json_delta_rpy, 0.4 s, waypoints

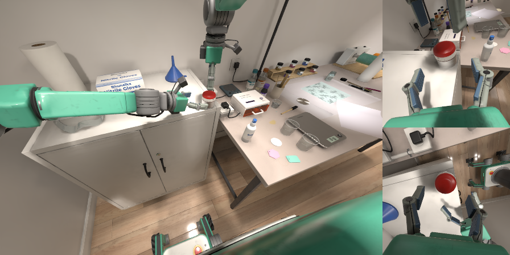R 569 -252 115, 0 0 -100, -91 42 0, 84. L 547 -189 53, 32 -87 -37, -94 -34 0, 94. Camera 121 -25 373, 65 -21 -73, -31 -95 0

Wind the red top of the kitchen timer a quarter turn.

{"right": {"position": {"x": 1.7, "y": -2.5, "z": -31.5}, "rotation": {"roll": 0.4, "pitch": -0.2, "yaw": 0.0}}, "left": {"position": {"x": 20.7, "y": -56.6, "z": -29.5}, "rotation": {"roll": -0.6, "pitch": -0.2, "yaw": 0.4}}}
